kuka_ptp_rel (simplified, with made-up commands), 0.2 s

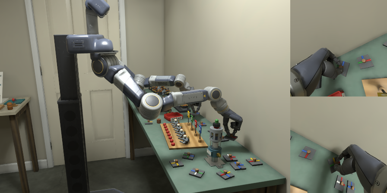R joints 42 59 -62 56 41 -56 13, 670 -355 89, 0 0 -100, 99 -12 0, 2, tips 15 34 124, 16 59 126, 7 44 65, -10 41 58, -22 41 52. L joints 6 54 -55 56 13 -69 52, 663 70 73, 0 0 -100, -98 -18 0, 2, tips 15 -34 125, 16 -58 126, 7 -44 65, -10 -41 58, -22 -41 53. Torso joints 613. Base. Camera 57 -1332 566, 18 95 -25, 98 -19 -2

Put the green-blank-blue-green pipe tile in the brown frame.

R: PTP_REL {A1 3.57, A2 2.20, A3 0.47, A4 8.27, A5 0.92, A6 -7.28, A7 1.95}
R: GRIP(0.0)
L: PTP_REL {A1 2.34, A2 -0.67, A3 0.08, A4 8.84, A5 -1.06, A6 -8.35, A7 2.35}
L: GRIP(0.3)
L: SET_ring({ring_x 0.0, ring_y -1.7, ring_z -0.7})
